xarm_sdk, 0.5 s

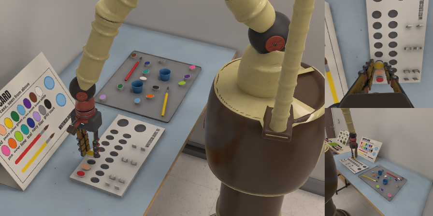R 575 152 67, 0 -1 -100, -98 19 -1, 30. Base. Camera 63 1256 1284, 17 -74 -65, -97 -23 1
arm.set_servo_cartesian([575.2, 152.3, 67.5, -179.7, -0.6, -101.0])
arm.set_gripper_position(194)
base.move(0.0, 0.0, 0.0)

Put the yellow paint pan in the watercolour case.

arm.set_servo_cartesian([574.5, 157.4, 54.5, -179.7, -0.1, -101.2])
arm.set_gripper_position(169)
base.move(0.0, -0.2, 0.0)
